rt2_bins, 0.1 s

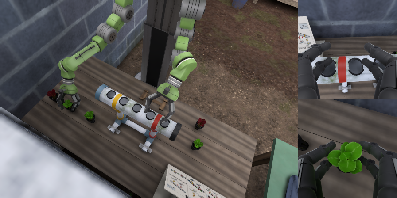R 715 -222 869, 61 22 -76, 34 -94 0, 44, tips 19 -30 147, 18 30 147, -18 31 147, -18 -32 147. L 627 283 1144, 78 -8 -62, -10 -99 0, 65, tips 18 41 146, 18 -41 146, -18 -40 146, -18 41 146. Base. Camera 935 349 1825, -46 -16 -87, -46 88 8

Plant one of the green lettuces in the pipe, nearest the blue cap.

0 129 130 140 128 128 130 165 128 128 128 128 128 128 128 127 127 128 129 128 128 128 128 128 128 128 122 128 128 128 128 128 128 128 128 128 128 128 128 128 128 128
